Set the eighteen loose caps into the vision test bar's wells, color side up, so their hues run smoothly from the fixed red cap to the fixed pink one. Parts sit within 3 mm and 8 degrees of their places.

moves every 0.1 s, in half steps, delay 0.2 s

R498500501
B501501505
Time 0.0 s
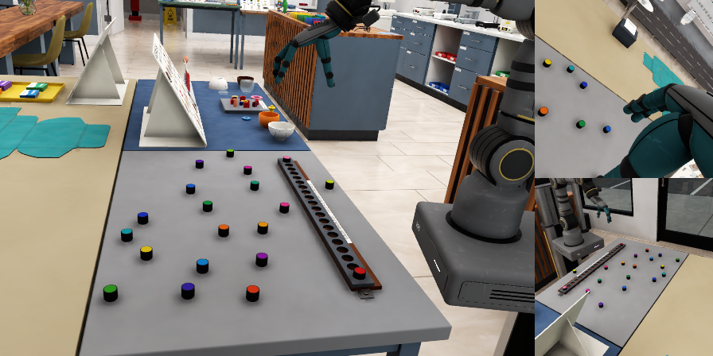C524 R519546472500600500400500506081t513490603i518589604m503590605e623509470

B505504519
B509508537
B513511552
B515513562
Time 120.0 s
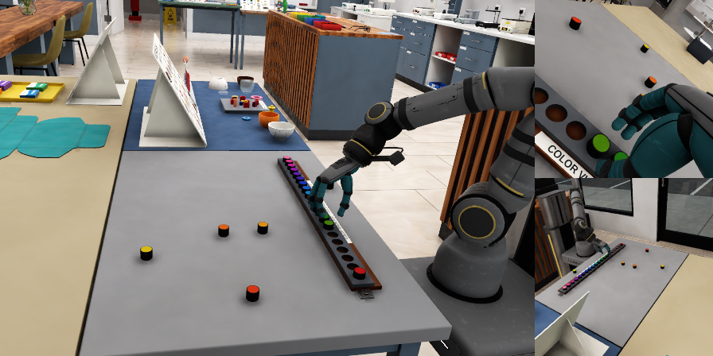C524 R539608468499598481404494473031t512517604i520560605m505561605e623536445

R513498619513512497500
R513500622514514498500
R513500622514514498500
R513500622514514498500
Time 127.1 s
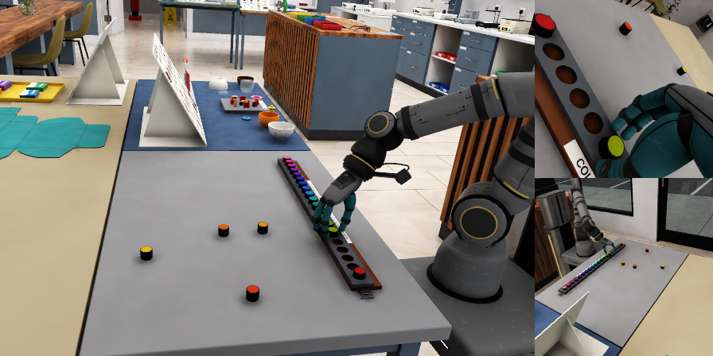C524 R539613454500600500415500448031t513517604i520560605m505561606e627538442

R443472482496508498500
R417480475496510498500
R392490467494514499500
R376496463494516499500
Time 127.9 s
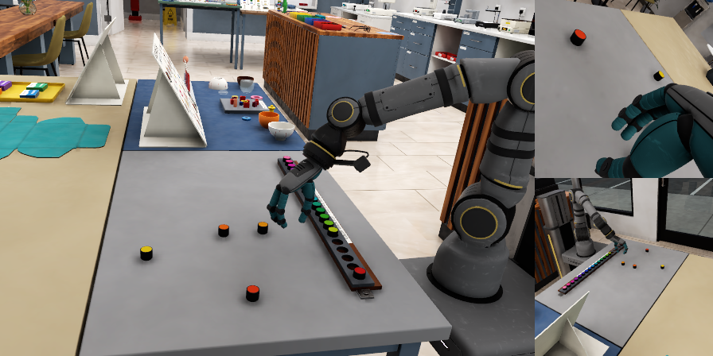C524 R512607446502600496409500458030t513518604i520560605m505561606e605535454

R363500458493518501500
R362500459494518499500
R363500460494518499500
R366502461494518499500
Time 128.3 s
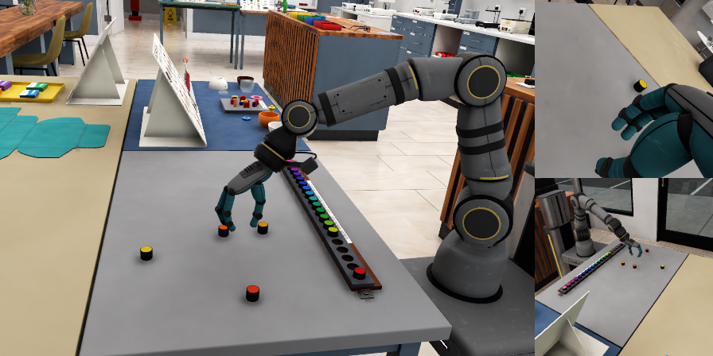C524 R489607439503600492405500468030t513518604i520560605m505561606e584540460

R376504463494516499500
R392508467494514499500
R413512474497512500500
R434514480498510501500
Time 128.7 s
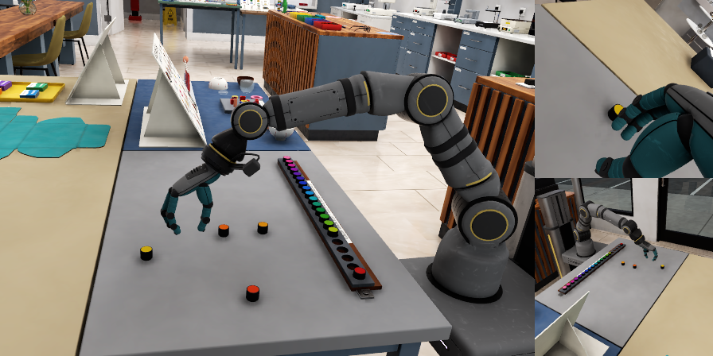C524 R464607432503599487402500479030t513518604i520560605m505561606e565553457

R454514486
R471512493498504501500
R483508496
R490504498
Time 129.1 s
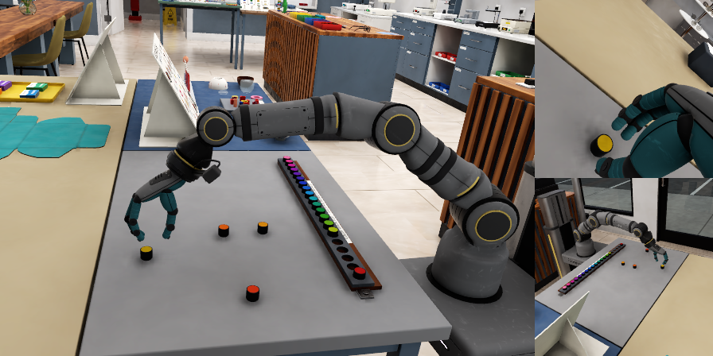C524 R455610429503599486401500483030t513518604i520560605m505561606e557563454

hold
hold
hold
hold
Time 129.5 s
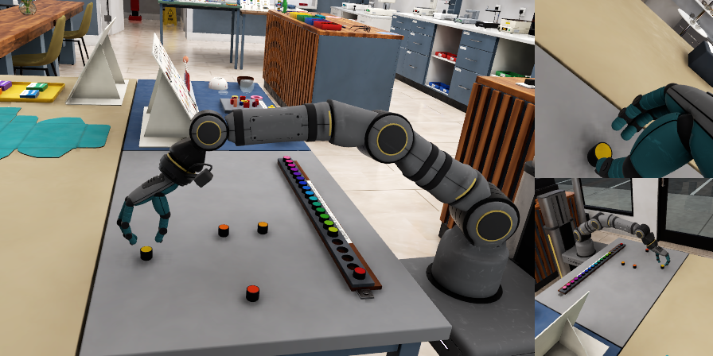C524 R453610429502599486401500484030t513518604i520560605m505561606e555565453

hold
R501500502
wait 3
R502508499
R502518499
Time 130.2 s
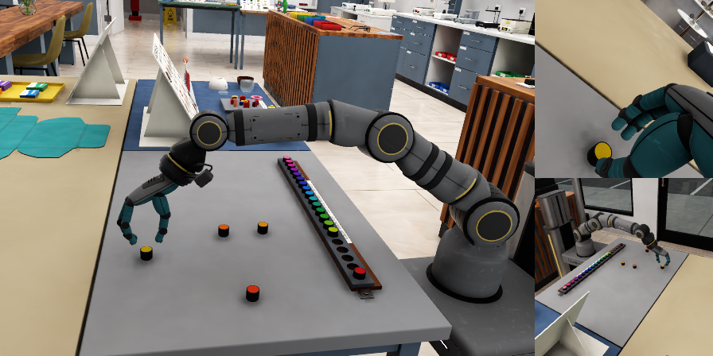C524 R454611429502599486401500484030t513518604i520560605m505561606e556564454

R502526499
R500526500t500503500i500498500m500497500
R500522500t500505500i500496500m500494500
R498514501
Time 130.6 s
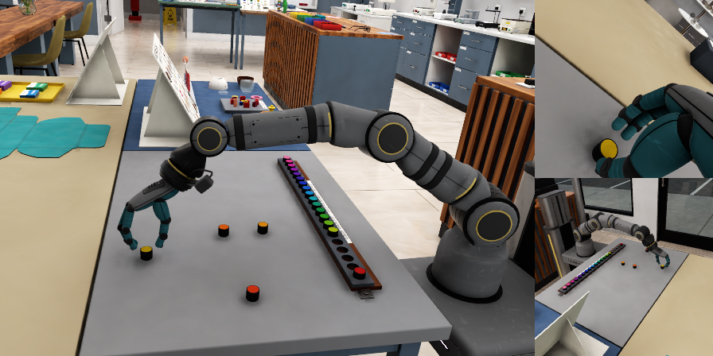C524 R454614429502599486401500484029t513518604i520560605m505560606e556564454

R498508501t500504500i500496500m500494499
Rt500504500i500496500m500494499
Rt500504500i500496500m500495500
Rt499499500i500496500m500501500
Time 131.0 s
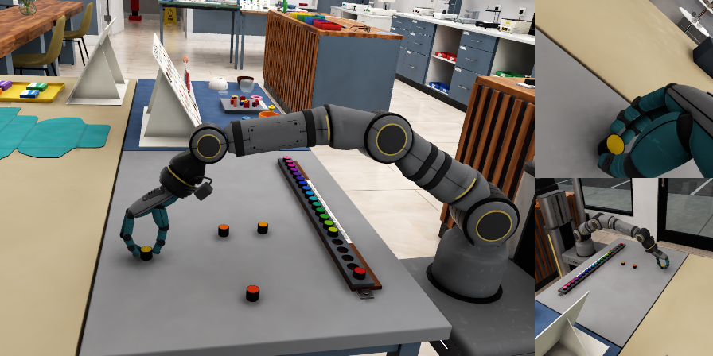C524 R454616429502599486401500484018t513524605i520555605m505553605e555565454

Ri500496500m500501500
R500498500t500504499i499500500m500498499
R503486500t501509498i499499499m500495499
R504472502
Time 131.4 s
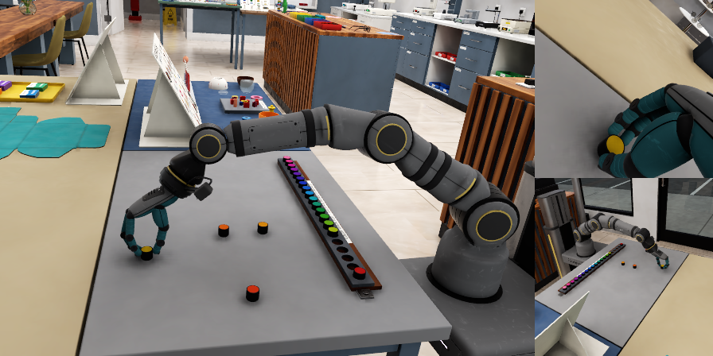C524 R454616429502599486401500484017t513523605i520552605m505553605e555565454

R515458503500498500500t501508498i500497499
R529456507500496500500
R556460514500494500500t500508498m500495498
R582470520500490500500i499497499
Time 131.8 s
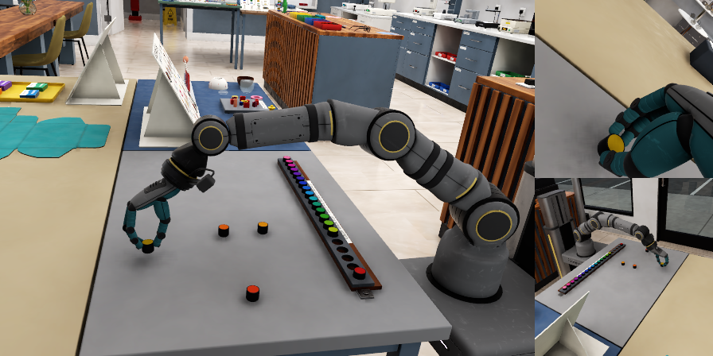C524 R456611429502599486401500483015t513525604i520553605m505552606e558562454

R608480527500488500500
R626492530500486500500t500509498i499496499m500494498
R635498531502484499500t501510497m500494497
R638500531502484499500t501511497
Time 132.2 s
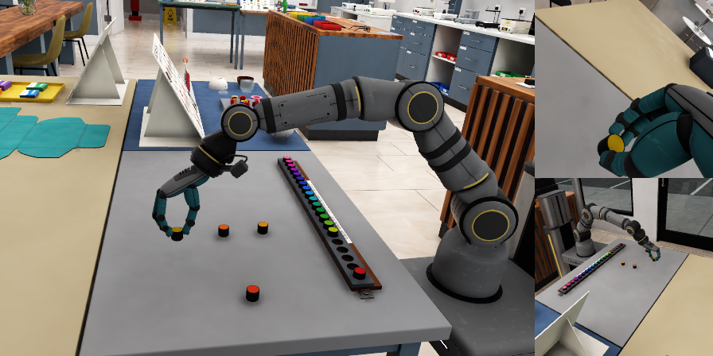C524 R472607433502599486403499477015t513525604i520553605m505552606e572547459

R638500531500484497500
R638500531500484497500
R638500531500482497500
R636500532502482499500
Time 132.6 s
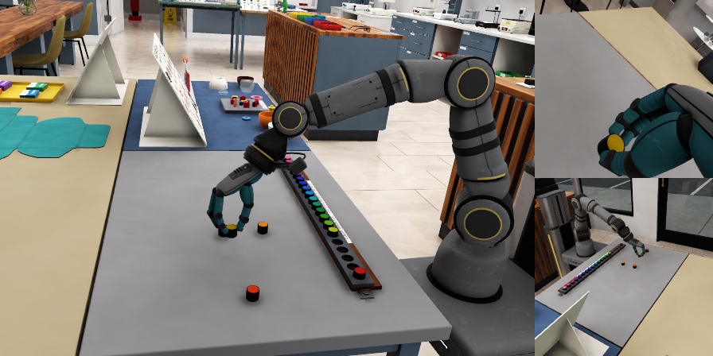C524 R499607438504599487406499467014t513525604i520553605m506552605e593537459

R636500532500482500500
R633500532499484498500e606504430
R624500527499484498500
R609502524499486498500
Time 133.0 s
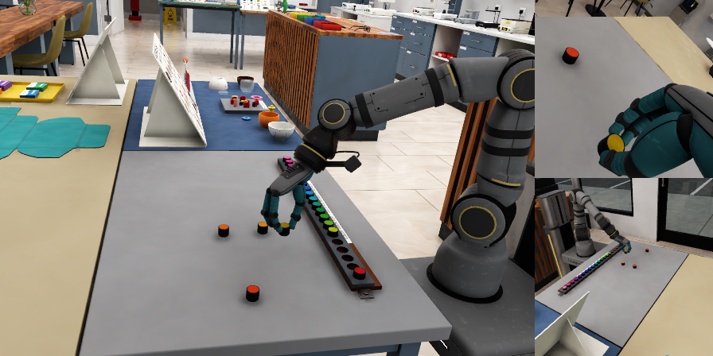C524 R520607443505599488409499459014t513525604i520553605m506552605e613535448

R586504519500488497500
R565506516500492497500
R543506511500494497500
R529506507
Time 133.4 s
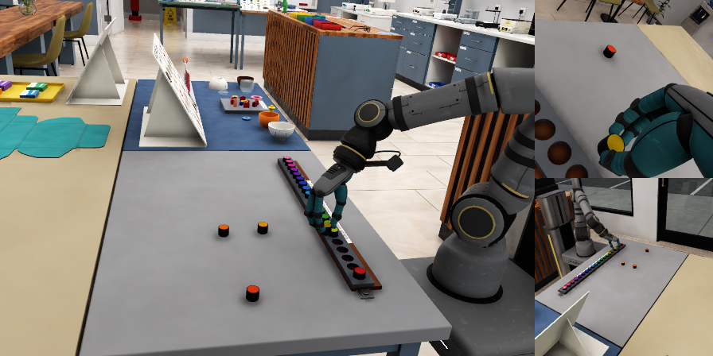C524 R537608446506599488412500453014t513525604i520553605m506552605e625538440

R517506504
hold
hold
hold
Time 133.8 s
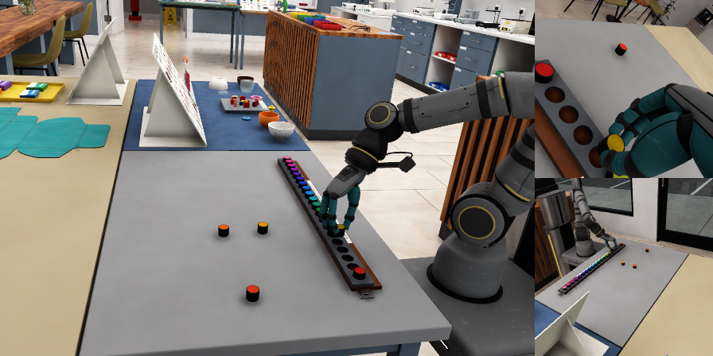C524 R541609447507599488413500451014t513525604i520553605m506552605e628539439

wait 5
R496510501
R497520503
R497526503
R497526503t500508498i500497499m499495498
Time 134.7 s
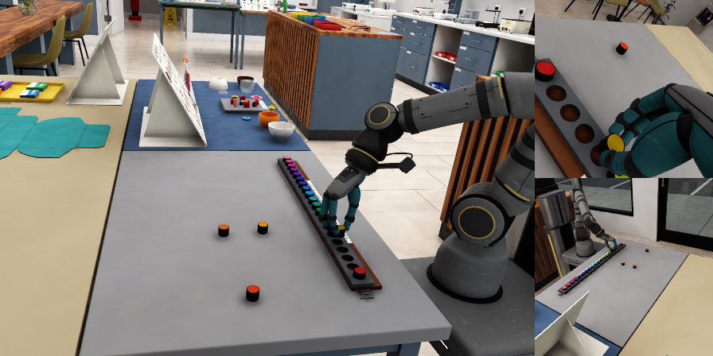C524 R541610447507599488413500451014t513525604i520553605m506552605e627538439

R497520500t500503500i500499500m500498500
R497514500t500499500i500501500m500501500
R498508501t500499500i500502500m500501500
Rt500498500i500502500m500502500
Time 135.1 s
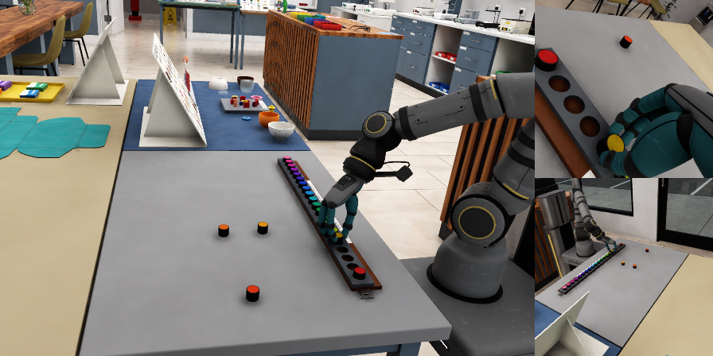C524 R541614447507599488413500451016t513524605i520553605m505552606e625537441

Rt500498500i500503500m500503500
Rt500495500i500506500m500508500
Rm500509500
Rm500509500
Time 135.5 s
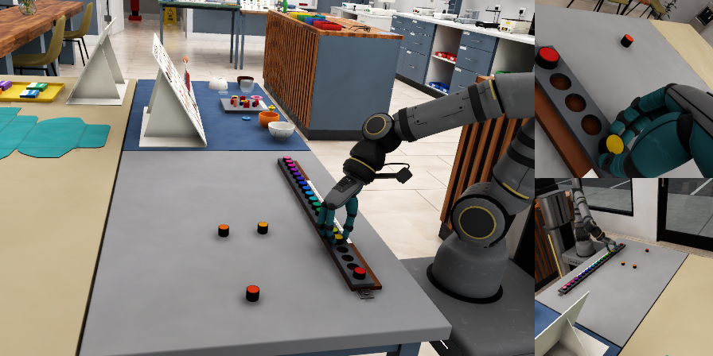C524 R541614448507599488413500451022t513521605i520557605m505555605e625537441

R497498500m500507500
R497488500m500501500
R496476501m500498501
R485468504501500502500
